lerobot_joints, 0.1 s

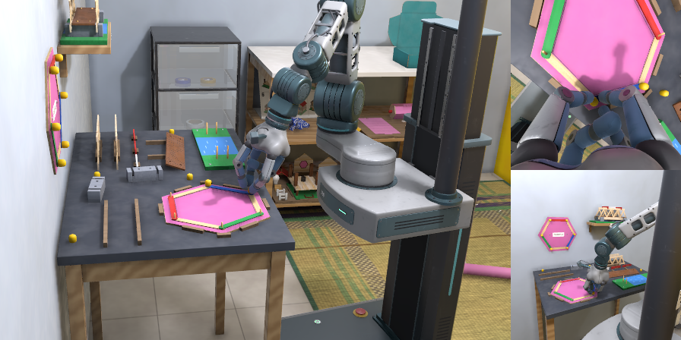R joints 87 -128 0 135 18 32 124, 370 -32 814, 31 -7 -95, -9 -100 4, 19, tips 0 -18 157, 20 0 157, 0 20 158, 24 0 98. Torso joints 462. Camera 903 1321 1442, -34 -86 -38, -93 35 4
{"j1.pos": 87.4, "j2.pos": -127.8, "j3.pos": -0.5, "j4.pos": 135.3, "j5.pos": 17.8, "j6.pos": 31.9, "j7.pos": 124.1, "grip.pos": 12, "thumb_x.pos": 0.0, "thumb_y.pos": -18.2, "thumb_z.pos": 157.5, "index_x.pos": 20.1, "index_y.pos": 0.0, "index_z.pos": 157.2, "middle_x.pos": 0.0, "middle_y.pos": 19.6, "middle_z.pos": 158.1, "ring_x.pos": 23.5, "ring_y.pos": 0.0, "ring_z.pos": 98.3, "t1.pos": 462.3}

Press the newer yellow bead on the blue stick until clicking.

{"j1.pos": 87.3, "j2.pos": -127.9, "j3.pos": -0.3, "j4.pos": 135.2, "j5.pos": 17.8, "j6.pos": 31.9, "j7.pos": 124.3, "grip.pos": 12, "thumb_x.pos": 0.0, "thumb_y.pos": -18.3, "thumb_z.pos": 157.4, "index_x.pos": 19.5, "index_y.pos": 0.0, "index_z.pos": 157.2, "middle_x.pos": 0.0, "middle_y.pos": 19.8, "middle_z.pos": 157.1, "ring_x.pos": 23.4, "ring_y.pos": 0.0, "ring_z.pos": 98.3, "t1.pos": 462.3}
